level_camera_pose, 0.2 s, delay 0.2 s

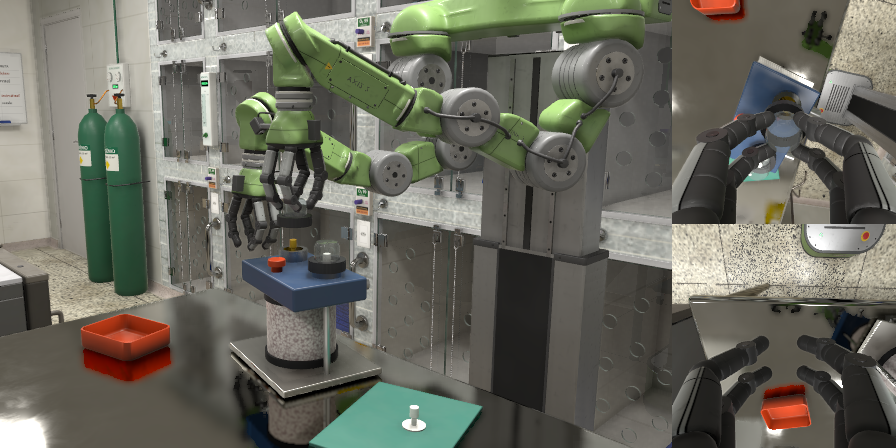R -170 271 1233, -8 100 -5, 72 2 -70, 28, tips 18 -22 147, 18 21 146, -18 21 146, -18 -21 146. L -67 156 1014, 0 100 0, 60 0 80, 17, tips 19 16 145, 18 -17 145, -18 -16 145, -18 16 145. Base. Camera 1315, 0 19 98, 100 0 0
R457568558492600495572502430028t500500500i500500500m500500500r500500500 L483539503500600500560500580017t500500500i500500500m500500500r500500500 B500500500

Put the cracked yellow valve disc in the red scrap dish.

R463556536486598486577502436028 L492535484493600497563507578002t500493498i500512496m500510497r500489496
